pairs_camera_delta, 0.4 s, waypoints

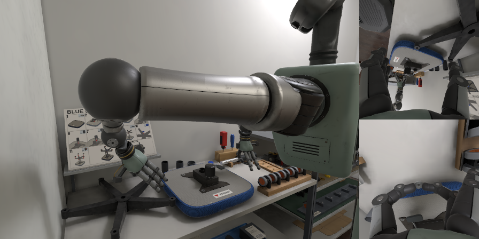R 385 264 1157, 2 99 16, 34 15 -93, 11, tips 0 -16 129, 23 98 134, 0 13 131, -23 94 135. L -126 225 741, 34 75 57, -80 -8 60, 126, tips 0 76 145, 23 -74 147, 0 -74 147, -23 -74 147. Base. Camera 568, -2 -99 -17

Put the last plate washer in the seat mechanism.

R: position x=-109 y=+28 z=-118 rotation rx=-0.1 ry=-23.9 rz=-4.4 grip=-3 thumb thumb_x=+0 thumb_y=+1 thumb_z=-1 index index_x=+0 index_y=+0 index_z=+0 middle middle_x=+0 middle_y=-2 middle_z=-1 ring ring_x=+0 ring_y=-1 ring_z=+1 | L: position x=+0 y=+0 z=+0
